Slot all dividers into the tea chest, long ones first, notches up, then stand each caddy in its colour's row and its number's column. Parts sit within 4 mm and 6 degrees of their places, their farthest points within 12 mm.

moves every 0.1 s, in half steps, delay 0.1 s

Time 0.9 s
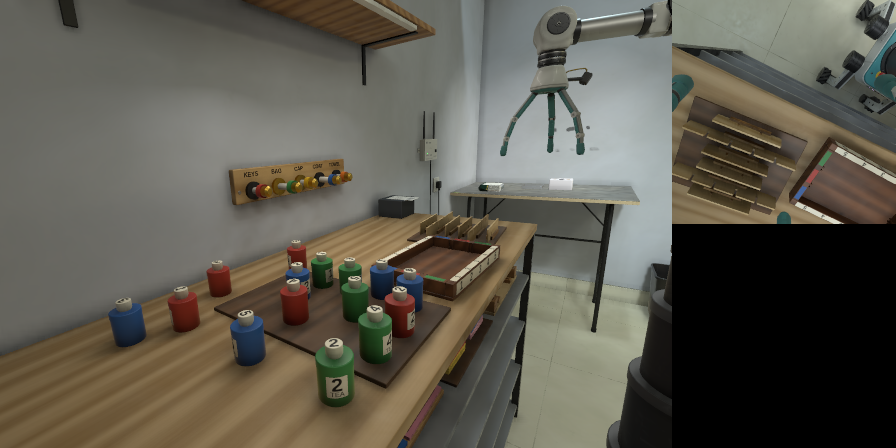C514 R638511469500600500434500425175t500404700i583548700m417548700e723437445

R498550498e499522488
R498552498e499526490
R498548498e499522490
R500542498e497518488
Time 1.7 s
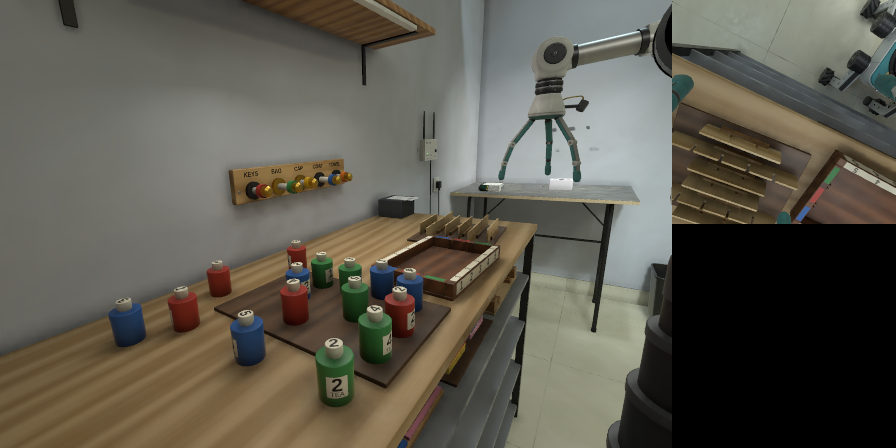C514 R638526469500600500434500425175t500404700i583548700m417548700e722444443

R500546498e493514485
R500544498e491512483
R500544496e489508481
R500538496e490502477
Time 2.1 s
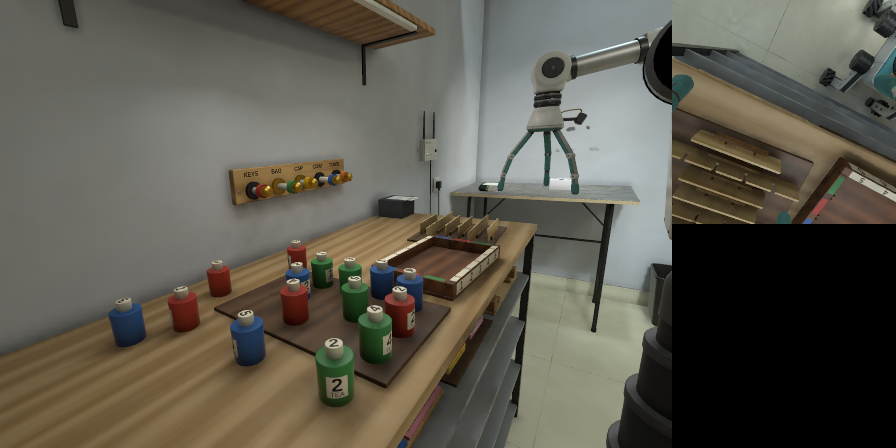C514 R638534469500600500434500425175t500404700i583548700m417548700e721447441

R500528496e488494475
Re492486479
R500502496
hold
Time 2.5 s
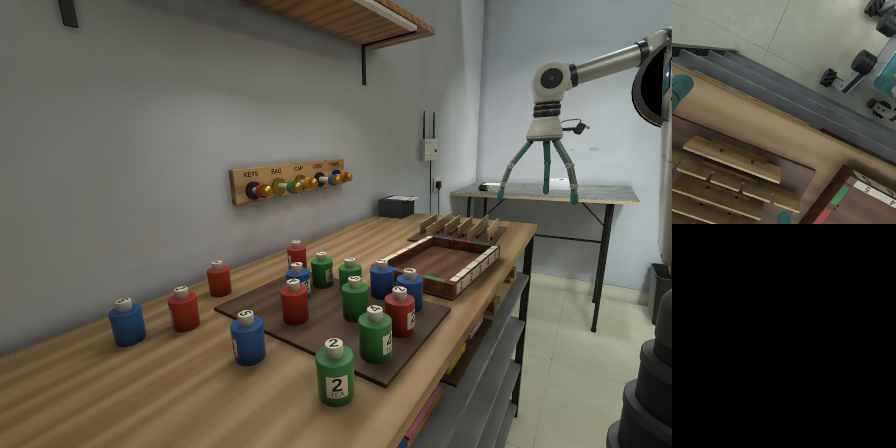C514 R638539469500600500434500425175t500404700i583548700m417548700e719447438

hold
hold
R489502509500490500500t500501500i499499500m501499500
R478504518500478500500t500507500i494497500m506497500
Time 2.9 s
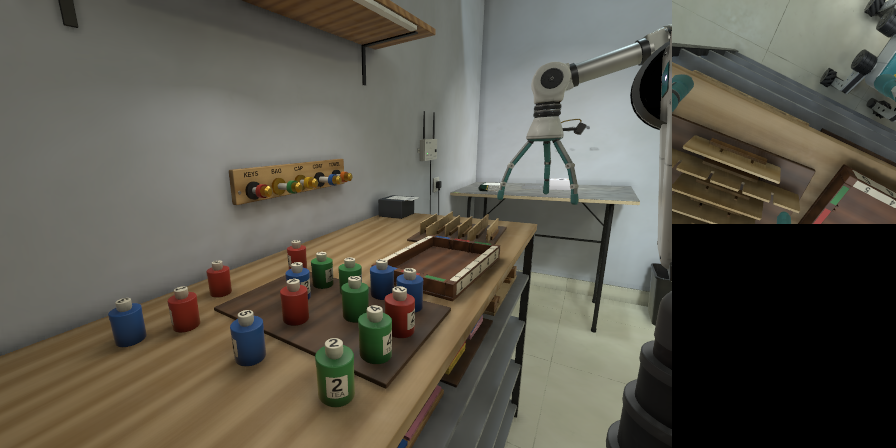C514 R638539469500600500434500425175t500404700i583548700m417548700e719445437

R472506526500464500500t500512500i490494500m510494500
R472506528500456500500t500511500i490495500m510495500
R474504526502450500500t500511500i491495500m509495500
R476504524502448500500t500511500i491495500m509495500
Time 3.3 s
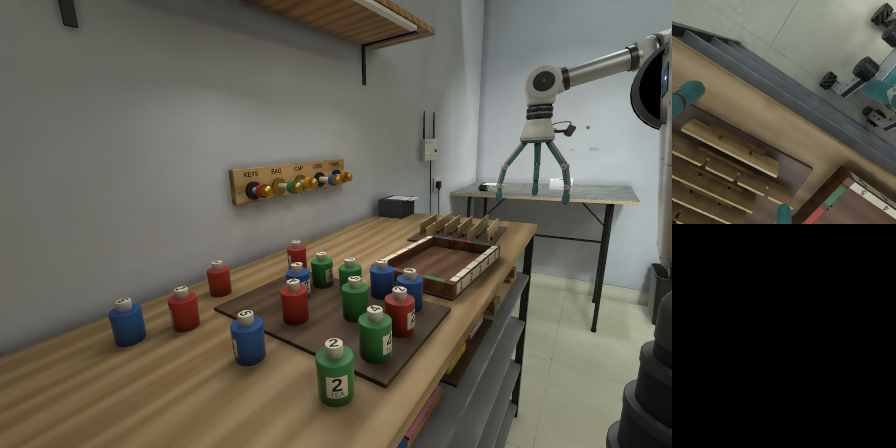C514 R634540472500600499446500416156t500416700i573542700m427542700e717449443

R474504524502448500500t500511500i491494500m509494500
R474504524500448500500t500511500i491494500m509494500
R474504524500448500500t500511500i491494500m509494500
R474506524500448500500t500511500i490495500m510495500
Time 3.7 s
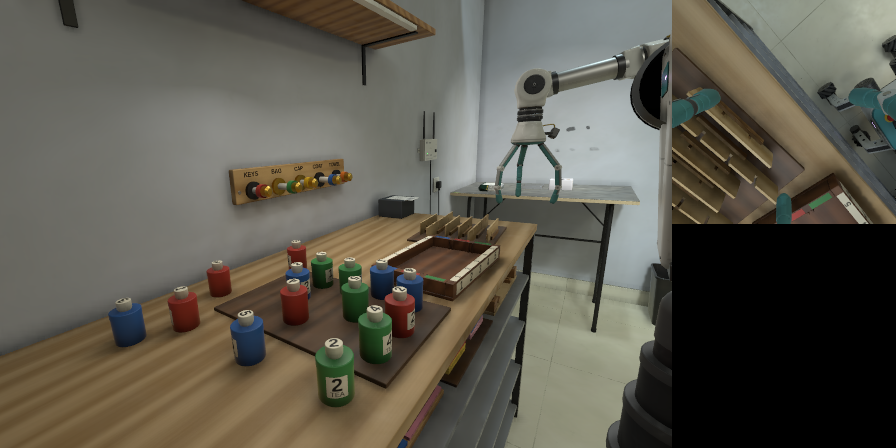C514 R631541477500600500471500404128t500431700i561535700m439535700e714455449

R476506524500450500500t500511500i490495500m510495500
R476506524502450500500t500511500i490495500m510495500
R474506524502450500500t500511500i490494500m510494500
R474508522502448500500t500512500i490494500m510494500
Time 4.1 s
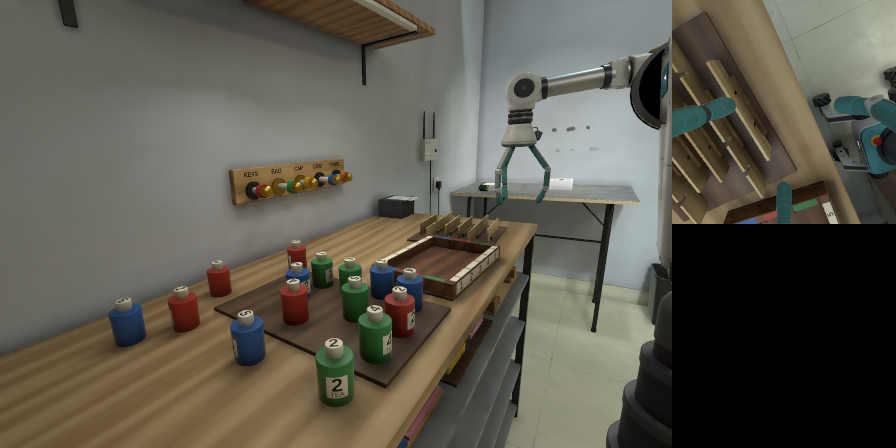C514 R627542481500600500499500400098t500446700i548528700m452528700e712462455

R474508524500448500500t500512500i490494500m510494500
R476508524500448500500t500512500i490494500m510494500
R476508524500448500500t500512500i490494500m510494500
R476510522500448500500t500513500i489494500m511494500
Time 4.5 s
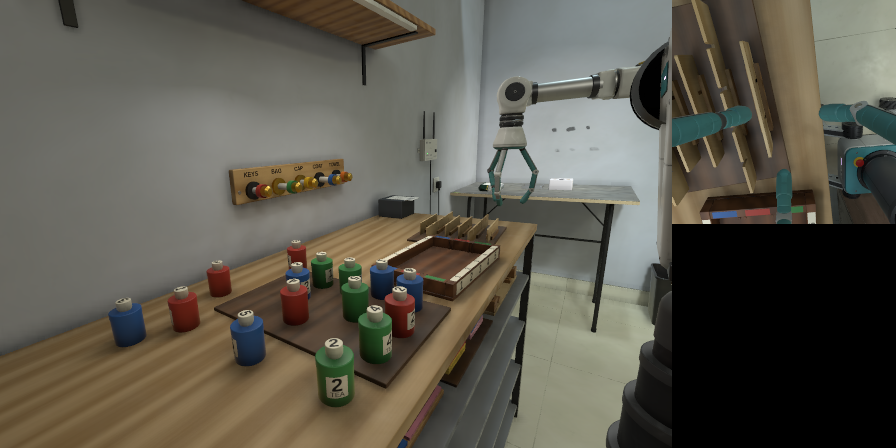C514 R623544485500600500527500404068t500462700i536521700m464521700e708470460

R476510522502448500500t500513500i489494500m511494500
R474512522502448500500t500513500i489494500m511494500
R476512522502450500500t500506500i489494500m510494500
R476514522500450500500t500504500i495497500m505497500
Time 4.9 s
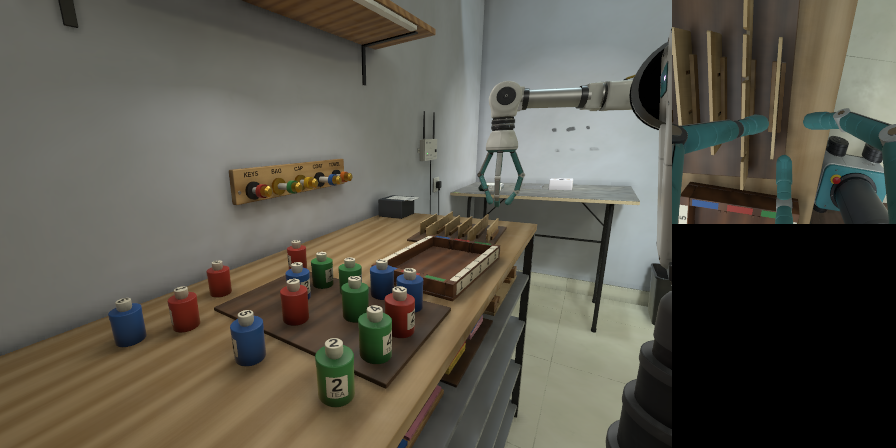C514 R619546489500600500553500415035t500479700i522513700m478513700e705478464

R476514522500448500500t500503499i498499499m502499499
R476518524500450500500t500501500i499499500m502499500
R474526526502460500500
R472536528502472500500
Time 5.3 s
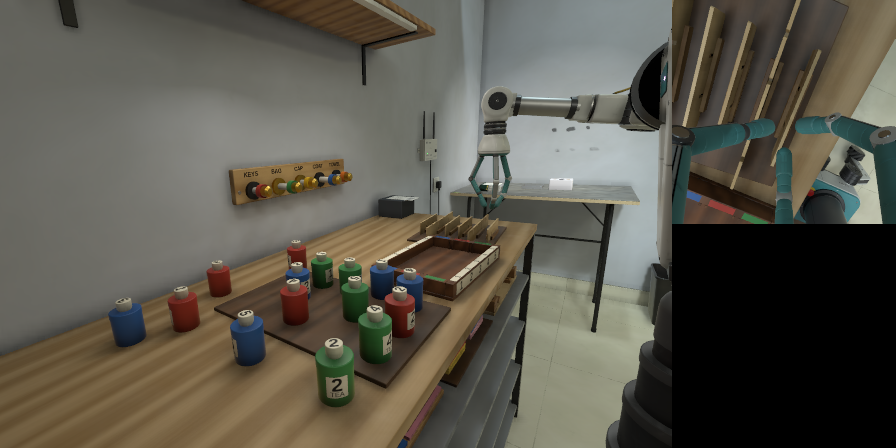C514 R616549493500600500574500433023t500484699i516509699m484509699e700487467

R474544524
R481546517
R487534509
R496520502
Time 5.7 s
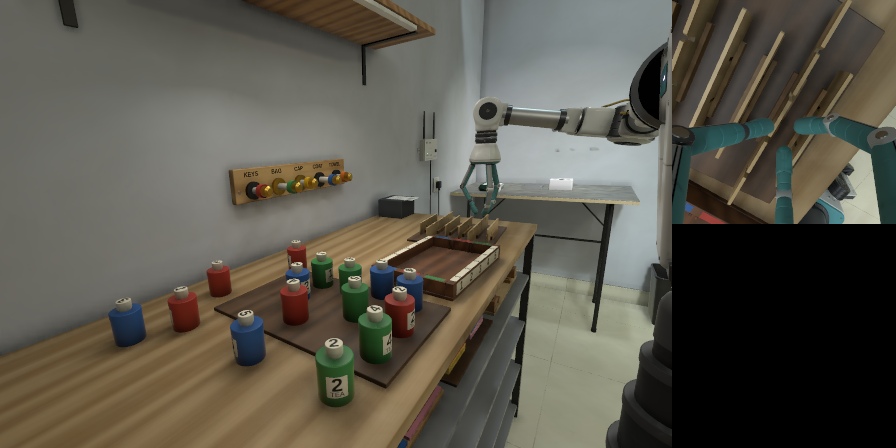C514 R612555497500600500582500442022t500483700i515509700m485509700e696495470

hold
hold
R500498498500500500500
R498496498
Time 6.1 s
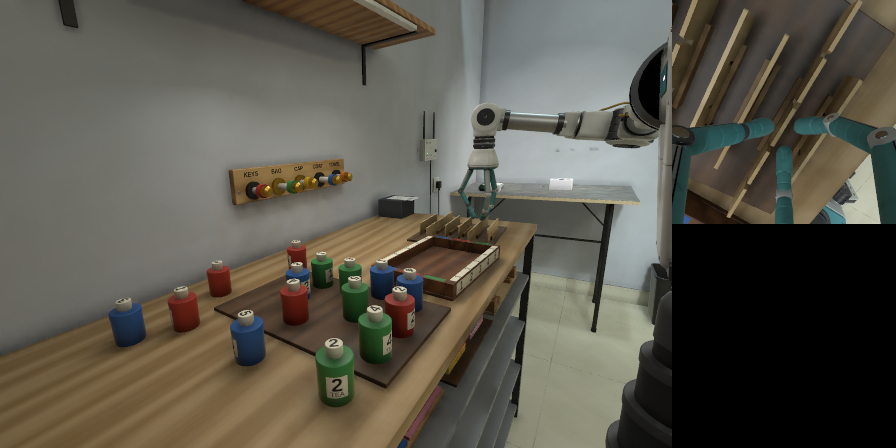C514 R611558498500600500582500442022t500483700i515509700m485509700e695496470

hold
hold
R500516496
R502534494t500504500i497498500m503498500
